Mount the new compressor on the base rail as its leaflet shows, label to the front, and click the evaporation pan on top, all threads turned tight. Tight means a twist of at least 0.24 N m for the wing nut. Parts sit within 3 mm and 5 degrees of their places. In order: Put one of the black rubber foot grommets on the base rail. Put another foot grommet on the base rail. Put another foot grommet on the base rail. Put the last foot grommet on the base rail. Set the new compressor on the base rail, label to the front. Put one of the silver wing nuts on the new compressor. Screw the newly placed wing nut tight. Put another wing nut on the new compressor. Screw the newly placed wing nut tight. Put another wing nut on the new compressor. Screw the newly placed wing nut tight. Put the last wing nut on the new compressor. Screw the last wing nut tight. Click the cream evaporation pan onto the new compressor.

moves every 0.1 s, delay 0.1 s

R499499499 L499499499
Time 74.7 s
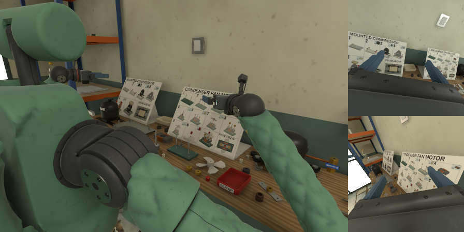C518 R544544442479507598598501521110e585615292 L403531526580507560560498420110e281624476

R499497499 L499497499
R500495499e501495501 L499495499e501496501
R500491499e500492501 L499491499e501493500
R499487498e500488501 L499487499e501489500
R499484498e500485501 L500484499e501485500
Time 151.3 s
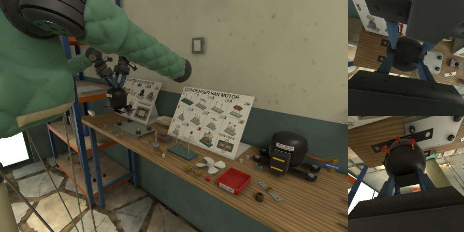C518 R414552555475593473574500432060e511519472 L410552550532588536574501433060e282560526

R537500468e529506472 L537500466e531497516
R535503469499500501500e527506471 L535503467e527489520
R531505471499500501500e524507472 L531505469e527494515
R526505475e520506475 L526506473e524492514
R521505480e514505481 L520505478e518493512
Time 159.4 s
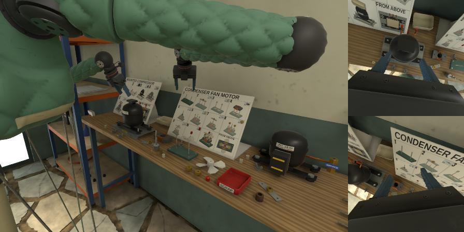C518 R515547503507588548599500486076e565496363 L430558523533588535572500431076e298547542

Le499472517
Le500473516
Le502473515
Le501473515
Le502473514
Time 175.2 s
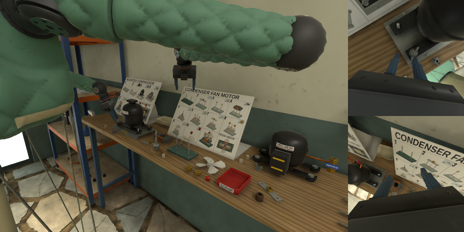C518 R515547503507588548599500486076e565496363 L407604547538593502506500400034e268509548

L511499512500499500500
L514499506500498500500
L516498501
L516498499
L516498495501499500500
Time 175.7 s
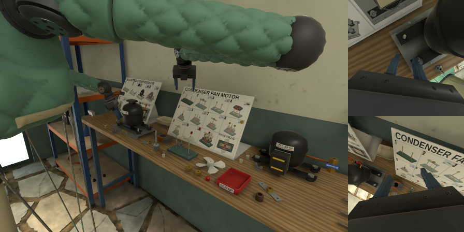C518 R515547503507588548599500486076e565496363 L414604550537593503508500400034e274511551

L512498489
L506498485500499500500
L500499484
L495499483500499499500
L489499487
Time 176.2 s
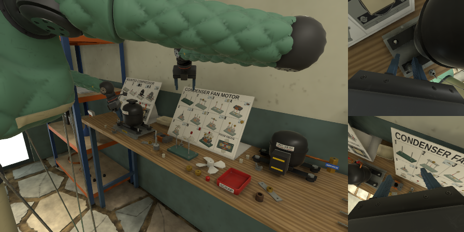C518 R515547503507588548599500486076e565496363 L417604544537593504510501401034e276514551

L484500492499499500500
L482500496499498500500e490495497
L482500498
L484499503
L485500509500499500500
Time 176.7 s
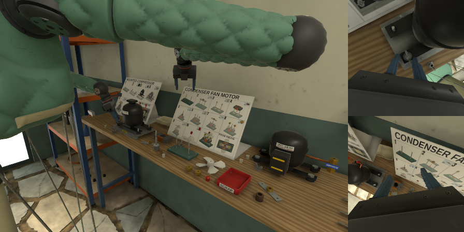C518 R515547503507588548599500486076e565496363 L409604542537593504512500401034e269511548

L491499514
L497499516
L504498515501499500500
L511498512
L515499507500499500500
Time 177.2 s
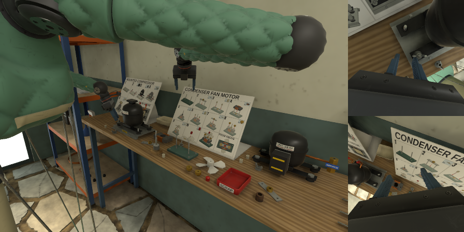C518 R515547503507588548599500486076e565496363 L409604549537593505513500401034e269511549

L517499502500499500500
L517498499e520504508
L515499495500498500500e519504507
L511499489
L506498485
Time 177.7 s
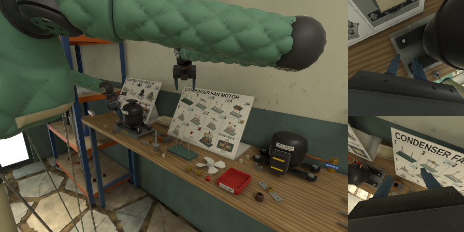C518 R515547503507588548599500486076e565496363 L417604548537593506516500401033e277513551

L500498483501499499500
L495499483
L489500487500499500500
L486499493
L489499496
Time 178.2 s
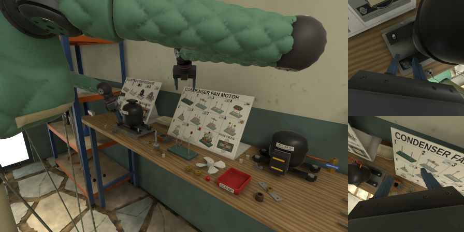C518 R515547503507588548599500486076e565496363 L414604542537593507517501401034e274514550

hold
L498500499
hold
hold
L492499499500499500500
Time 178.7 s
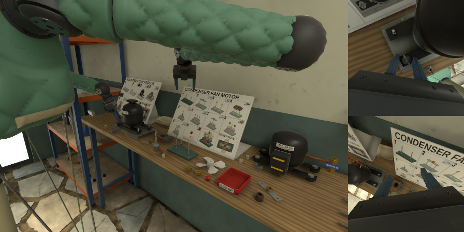C518 R515547503507588548599500486076e565496363 L413604542537593507517500401034e273514549

L485499498
L485499499
L490499501
L495499501
hold
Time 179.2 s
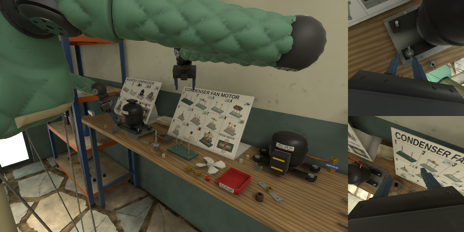C518 R515547503507588548599500486076e565496363 L407604542537593507518500402034e268513547

hold
hold
L503498499
L507499497500499500500
L509499497500495500500e513505505
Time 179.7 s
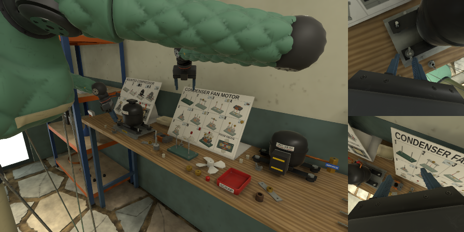C518 R515547503507588548599500486076e565496363 L409604541537593507519500402034e269513548

L508500497500490500500e512507504
L506500498500489500500
L504500497500491500500
L502499498501495499500
hold
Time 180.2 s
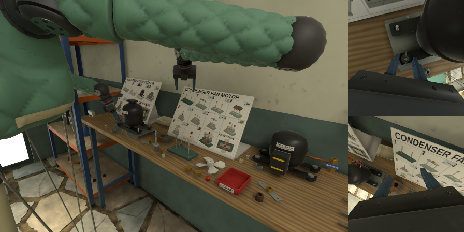C518 R515547503507588548599500486076e565496363 L412605540536593513534500406034e273517548

L499499500500500500500
L499499500500500500466
hold
hold
hold
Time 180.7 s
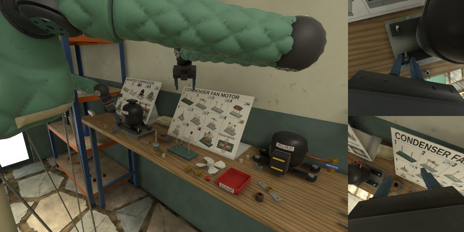C518 R515547503507588548599500486076e565496363 L412605541536593513534500406014e273517548

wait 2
L499498499500501500500
L499498499500506500500
L500498499500511500500
L500498499500514500500
L499498499500514500500
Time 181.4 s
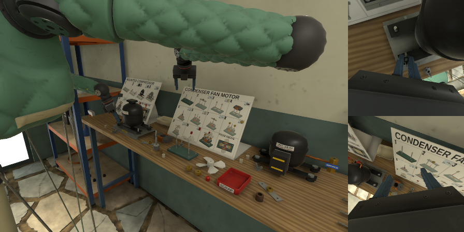C518 R515547503507588548599500486076e565496363 L412605541537593509523500403013e273515549

L499498499500514500500
L499498499500514500500e506490506
L499498499500514500500
L499498499500514500500
L499498499500515500500
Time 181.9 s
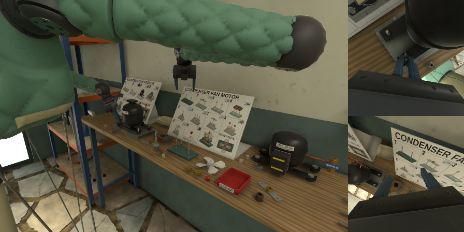C518 R515547503507588548599500486076e565496363 L412605541538593499497500400013e273510551

L499498499500515500500
L499498499500515500500
L499498499500515500500
L499498499499515500500
L499498499499514500500e510494506
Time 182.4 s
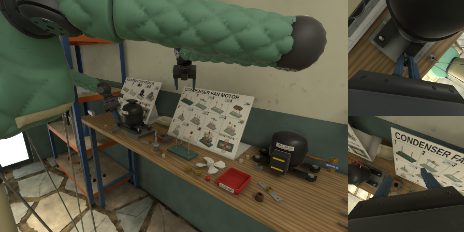C518 R515547503507588548599500486076e565496363 L412605540536593490471501404013e275507552

L499498499500510500500
hold
L499498500499502500500
hold
L499498500499502500522
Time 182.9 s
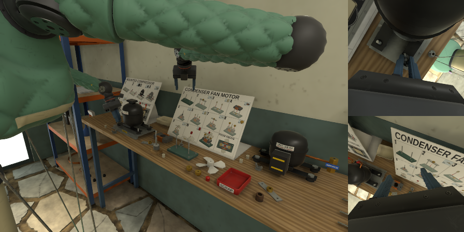C518 R515547503507588548599500486076e565496363 L412605540535593487462501408014e276506553

hold
hold
hold
L499498498
L498490498
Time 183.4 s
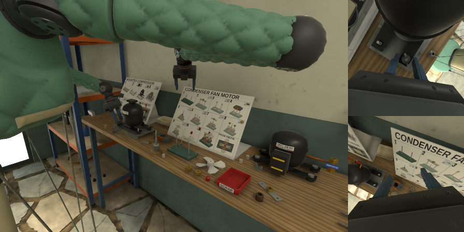C518 R515547503507588548599500486076e565496363 L413605541535593485460500408036e276506553

L498480498
L497472498500498500500
L497470497500495500500
L496472496500490500500e494490500
L495475495500485500500e493492499
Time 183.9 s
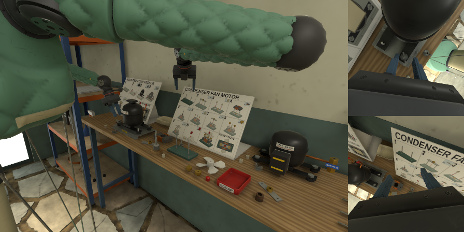C518 R515547503507588548599500486076e565496363 L412592539535593487466500406036e272500553

L496478494500483500500e493497498
L497481492500483500500e496501498
L498487490500484500500e500501500
L500491488500485500500
L502495486500484500500
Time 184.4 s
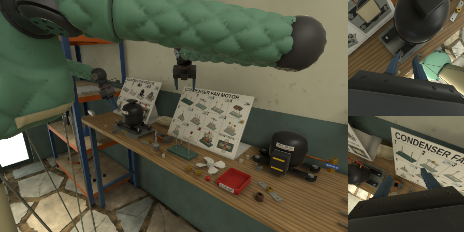C518 R515547503507588548599500486076e565496363 L410583535537593499496500400036e269500552

L503499484500483500500
L503502483500483500500
L503504484500482500503
L502506484500482499500
L501508485500482499500e514518500
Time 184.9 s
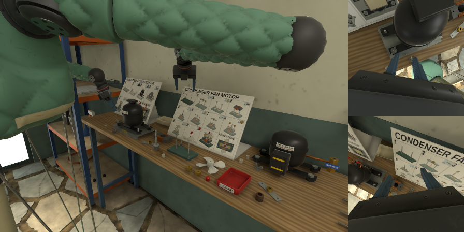C518 R515547503507588548599500486076e565496363 L412584527536593511529500404039e273509551

L500509485500482500500
L500510485501483500500
L498514485501483500500
L496515487500483500500
L495515489500485500500
